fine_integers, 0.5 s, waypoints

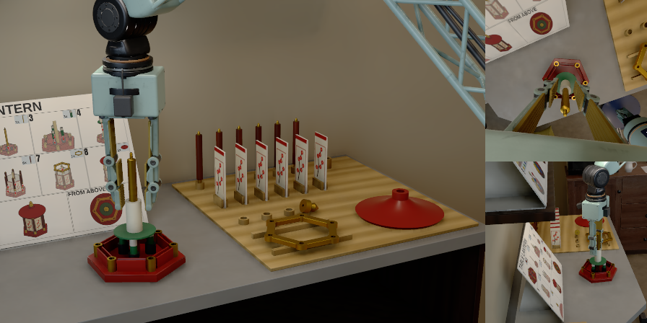R 791 418 138, 0 0 -100, -50 -86 0, 44. Camera -580 852 675, 86 -41 -31, -44 -90 0
79122,41790,13762,-30329,8181,-32,4377

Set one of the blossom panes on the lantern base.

89880,27901,17496,-31255,4106,-1660,4377
